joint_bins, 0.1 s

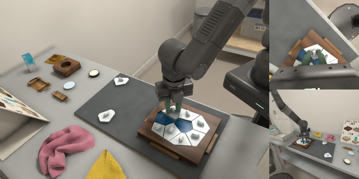R joints -1 38 100 0 42 110, 490 -57 846, 0 0 -100, -95 31 0, 24. Torso joints 421. Base. Camera 787 331 1386, -29 -68 -67, -88 47 -10

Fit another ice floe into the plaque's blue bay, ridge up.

128 126 128 128 130 128 57 128 128 128 128
